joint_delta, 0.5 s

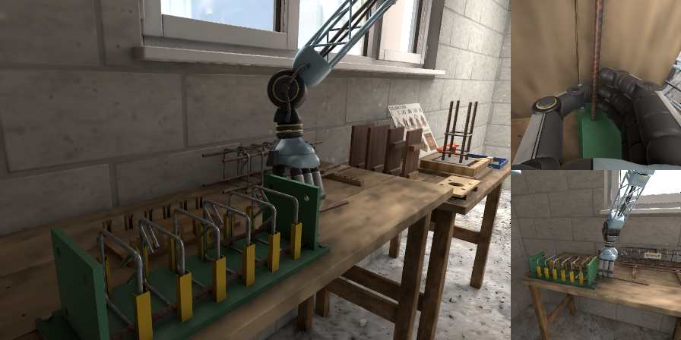R joints 68 90 41 98 92 -47 33, 504 -304 19, -14 8 -99, -98 12 15, 8, tips 0 -19 176, 30 13 178, 0 13 178, -30 13 179. Torso joints 829. Camera 132 344 318, 58 -78 -25, -80 -60 2

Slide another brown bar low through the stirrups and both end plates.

R501500501501501500499513t500494500i500507500m500508500r500509500
